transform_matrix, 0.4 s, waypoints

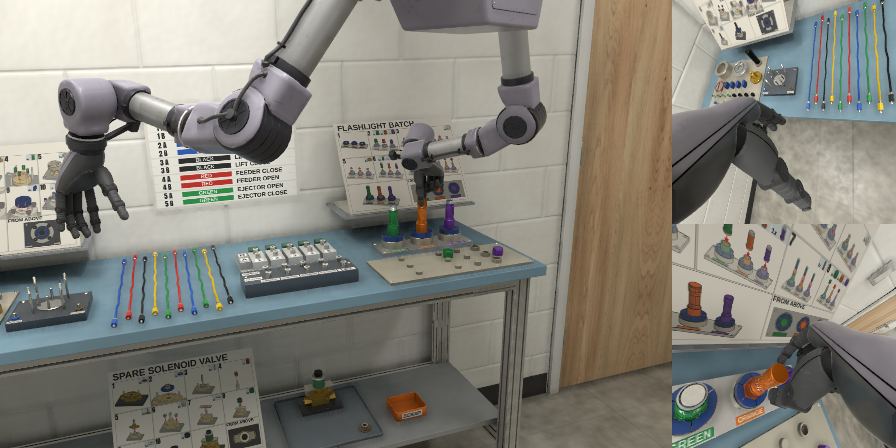R 343 -470 1007, -1 0 -100, 24 -97 0, 22, tips 15 21 124, 23 73 126, 5 43 73, -11 40 65, -27 38 59. L 492 451 1141, -37 -5 -93, -93 -7 37, 96, tips 15 12 123, 26 -105 124, 5 -106 125, -16 -106 122, -40 -102 103. Base. Camera -441 945 1402, 60 -75 -28, -79 -62 -3
right matrix: 0.971 0.237 -0.012 0.343 0.237 -0.972 0.002 -0.470 -0.012 -0.005 -1.000 1.007; gripper: 0.022; thumb: 0.015 0.021 0.124; index: 0.023 0.073 0.126; middle: 0.005 0.043 0.073; ring: -0.011 0.040 0.065; little: -0.027 0.038 0.059
left matrix: 0.086 -0.926 -0.367 0.492 -0.996 -0.073 -0.048 0.451 0.017 0.370 -0.929 1.141; gripper: 0.096; thumb: 0.015 0.012 0.123; index: 0.026 -0.105 0.124; middle: 0.005 -0.106 0.125; ring: -0.016 -0.106 0.122; little: -0.040 -0.102 0.103
base: 0.000 0.000 0.000

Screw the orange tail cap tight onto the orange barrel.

right matrix: 0.449 0.893 -0.005 0.345 0.893 -0.449 0.000 -0.474 -0.002 -0.005 -1.000 1.007; thumb: 0.015 0.020 0.125; index: 0.022 0.073 0.126; middle: 0.005 0.044 0.074; ring: -0.012 0.040 0.065
left matrix: 0.086 -0.926 -0.367 0.492 -0.996 -0.074 -0.047 0.451 0.017 0.369 -0.929 1.140
